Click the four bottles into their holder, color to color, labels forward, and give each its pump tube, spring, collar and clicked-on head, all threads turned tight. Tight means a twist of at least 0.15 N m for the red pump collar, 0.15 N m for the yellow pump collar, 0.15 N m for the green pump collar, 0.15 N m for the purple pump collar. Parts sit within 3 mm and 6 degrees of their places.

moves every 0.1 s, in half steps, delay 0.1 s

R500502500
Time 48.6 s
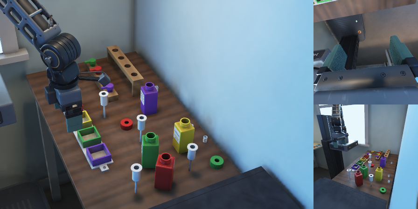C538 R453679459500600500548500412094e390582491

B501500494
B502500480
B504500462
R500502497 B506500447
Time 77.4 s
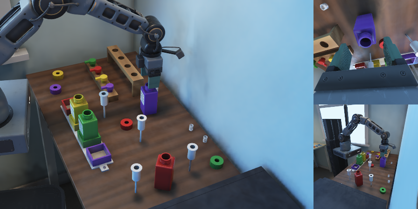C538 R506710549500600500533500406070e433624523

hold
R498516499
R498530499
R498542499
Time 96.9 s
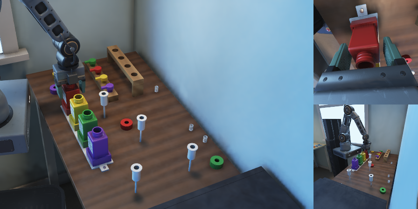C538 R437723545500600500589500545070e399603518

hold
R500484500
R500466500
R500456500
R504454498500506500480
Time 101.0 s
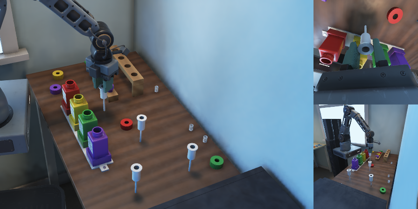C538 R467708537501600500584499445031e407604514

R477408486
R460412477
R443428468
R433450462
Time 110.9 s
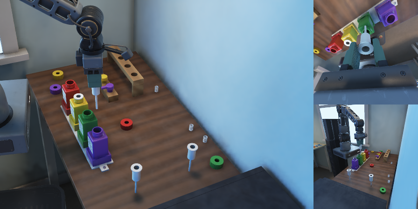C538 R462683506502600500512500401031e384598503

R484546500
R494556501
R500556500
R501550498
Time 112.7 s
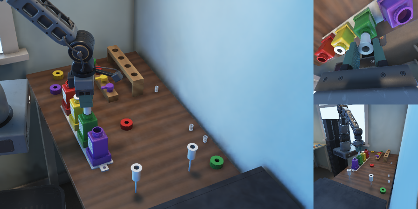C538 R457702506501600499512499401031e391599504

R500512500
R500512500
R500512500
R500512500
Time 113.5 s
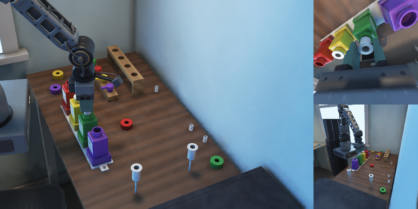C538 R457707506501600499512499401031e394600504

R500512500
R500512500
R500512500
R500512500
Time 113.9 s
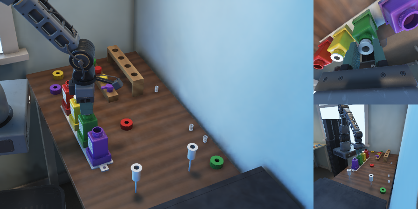C538 R457709506501600499512499401031e396600504

R501512498
R501512498
R500510500
hold
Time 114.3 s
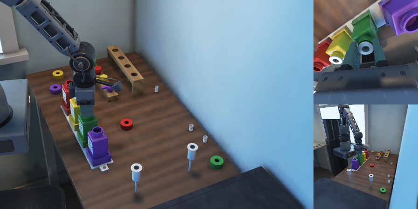C538 R457712505501600499512499401031e398601504

hold
hold
R500502500500500500515
hold
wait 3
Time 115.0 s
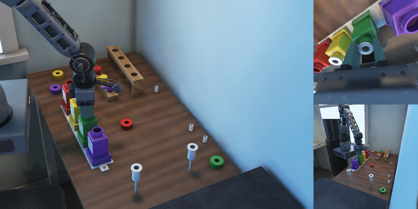C538 R457712505501600499512499401036e398601504

hold
hold
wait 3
R503486497
R509470489500500500504
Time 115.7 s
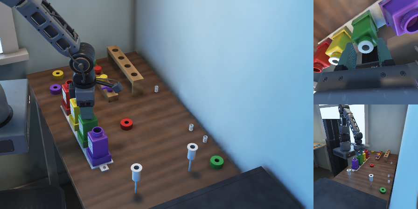C538 R457712505501600499512499401046e398601504

R528472463500506500500
R548484436500512500500
R561494421500514500500
R565500416500516500500
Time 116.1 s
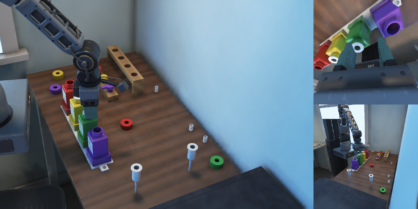C538 R465706495501600500506499400050e402602501

R564502413500516500500
R567502410500516500500
R569502411500516500500
R567504413499516502500
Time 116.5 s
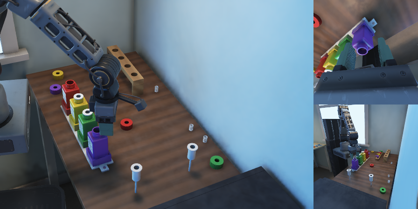C538 R478706479501600500495500400050e411606495

R566504414499516502500
R563508417500516500500
R553518433498514499500
R540528452498510499500
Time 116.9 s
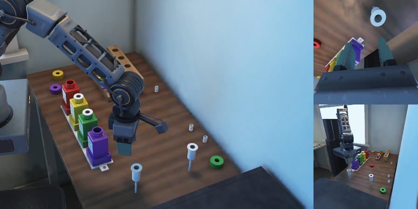C538 R494707458500600500482500402050e426618484

R520530475500506500500
R509528489
R503518497500502497500
hold
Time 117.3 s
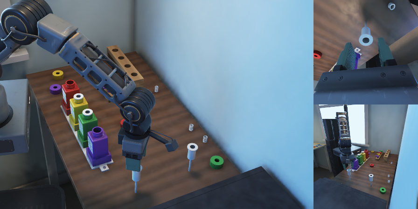C538 R498712453499600500478500402050e430622481

hold
hold
hold
hold
R502514501
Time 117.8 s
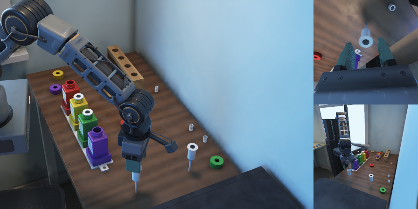C538 R498713453500600500477500403050e430622481

R503526500
R501530498
R498524499
hold
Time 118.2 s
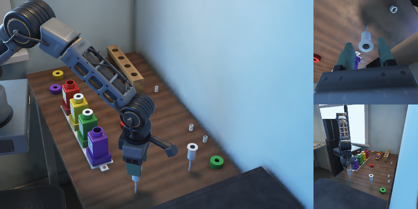C538 R499717453500600500477500403050e431623481

R500506500
R500502500500500500476
hold
hold
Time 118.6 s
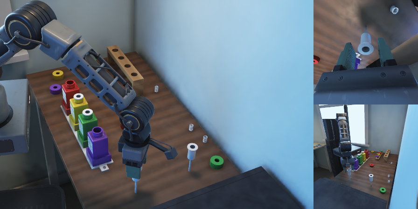C538 R499718453500600500477500403049e432624481

hold
hold
hold
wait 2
R500486500
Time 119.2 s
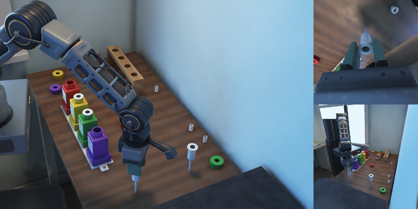C538 R498718453500600500477500403030e432624481

R497466503
R491442511
R481428520
R468424536
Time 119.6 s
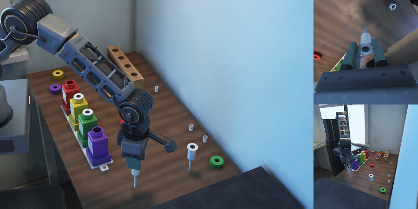C538 R498711454501600500477500403030e428620482

R456426547
R447434557
R439444564
R434454570
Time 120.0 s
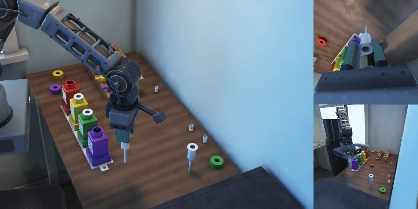C538 R489694463501600500477500403030e415609490

R436462571
R438468568
R442478564
R456502547
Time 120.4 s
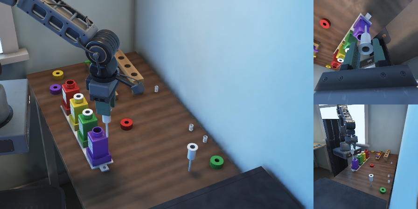C538 R473684480501600500477500403030e394600499

R474526528
R488546514
R496554505
R500554500
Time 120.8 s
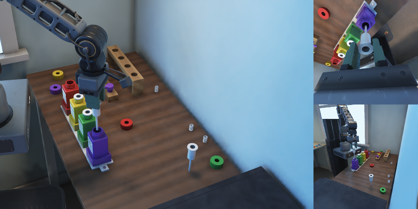C538 R467688485500600500477500403030e393600500

R501550498
R501540498
R502532501
R502518501
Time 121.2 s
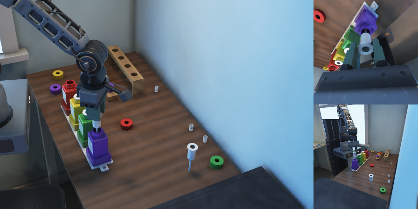C538 R467699485500600500477500403030e398601499

R500506500
hold
hold
hold
R500506500
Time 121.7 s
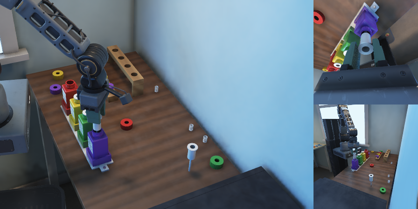C538 R467701485500600500477500403030e400601499

R500510500
R500512500
R500512500
R500512500
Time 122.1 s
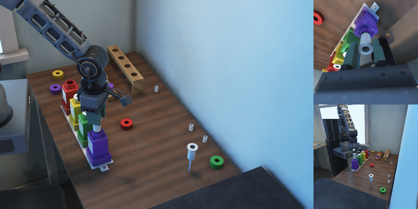C538 R467702485500600500477500403030e400601499

R500512500
R500512500
R500512500
R500512500
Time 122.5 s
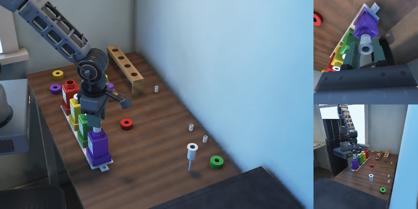C538 R467704485500600500477500403030e402602498

R500512500
R500512500
R501512498
R501512498
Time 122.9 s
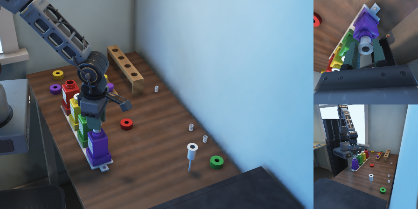C538 R467707485500600500477500403030e403602498

R502512501
R499512502
R500512500
R501512498
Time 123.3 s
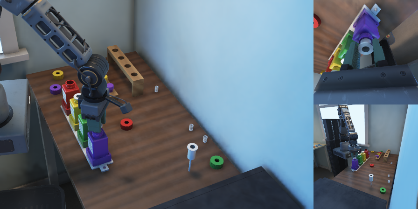C538 R467709485500600500477500403030e405603498

R500512500
R500512500
R500512500
hold
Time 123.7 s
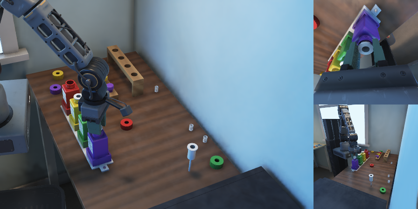C538 R468711485500600500477500403030e406604498

R500504500
hold
hold
R500502500500500500516
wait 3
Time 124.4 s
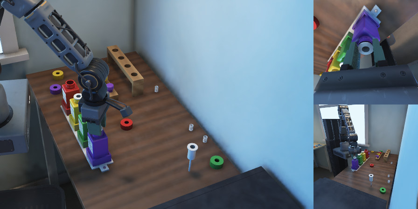C538 R468712485500600500477500403030e407604497

hold
hold
hold
hold
R503488500
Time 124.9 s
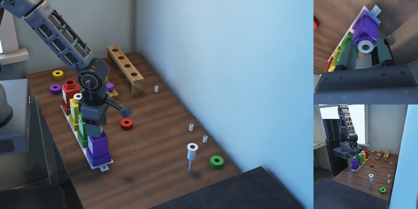C538 R468712485500600500477500403046e407604497

R508474499500500500504
R535476495
R569484489498500499500
R590496486500500497500
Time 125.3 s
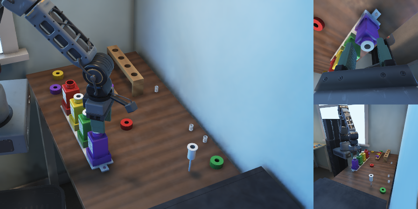C538 R473707485501600500477500403046e407604498

R598502485500500497500
R601506485498500496500
R601506485
R601506485499500494500
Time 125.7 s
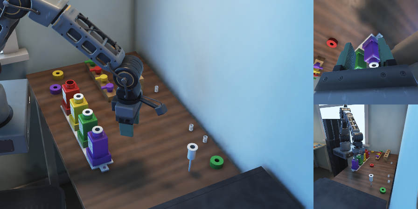C538 R495707482503600499477500403050e421611495

R601506485
R602506486498500496500
R601506485498500496500
R598506485499500494500
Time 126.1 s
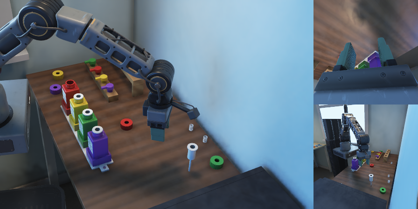C538 R518708479505600499478500403050e436624493

R592506486499500494500
R576510490
R556514492500500497500
R534518494
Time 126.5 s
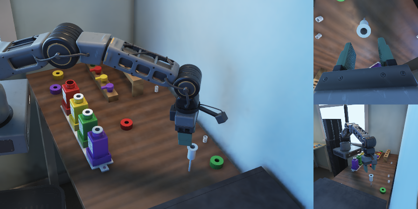C538 R536709476507600498478500403050e448644491

R515520497500500497500
R506514499
R503506500
hold
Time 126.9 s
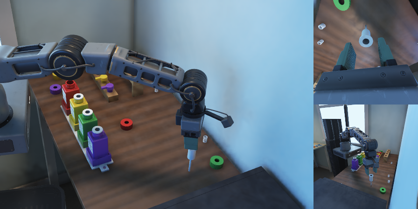C538 R539712476508600498478500403050e452652491

hold
R500516500
R501530498
R501534498
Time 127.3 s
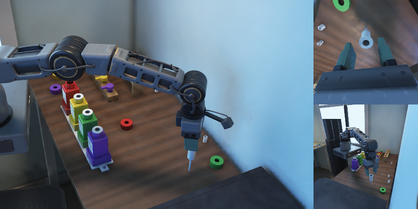C538 R539714476509600498478500403050e452653491

R500526500
R500516500
hold
hold
